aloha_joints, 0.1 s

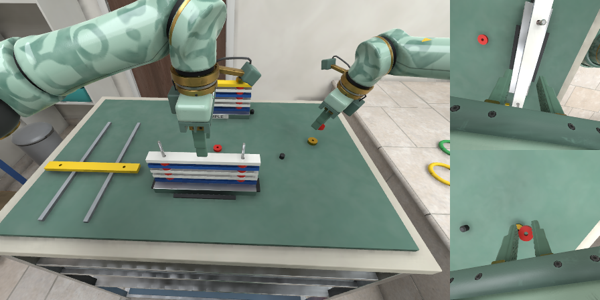R joints 123 50 -122 87 -93 72 -28, 595 -307 77, 22 16 -96, 63 -78 2, 23. L joints 104 15 -76 98 -133 131 -60, 454 19 158, 1 0 -100, -99 11 -1, 41. Torso joints 271. Base. Head -4 46. Camera 174 -6 426, 69 -5 -73, -7 -100 0
[1.810, 0.257, -1.332, 1.704, -2.319, 2.278, -1.045, 0.37, 2.140, 0.867, -2.131, 1.522, -1.629, 1.248, -0.486, 0.21, 0.271, 0.000, 0.000, 0.000, -0.067, 0.811]

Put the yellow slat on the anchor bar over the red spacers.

[1.862, 0.377, -1.315, 1.732, -2.293, 2.332, -1.157, 0.37, 2.211, 0.861, -2.128, 1.682, -1.673, 1.284, -0.329, 0.16, 0.270, 0.000, 0.000, 0.000, -0.068, 0.811]
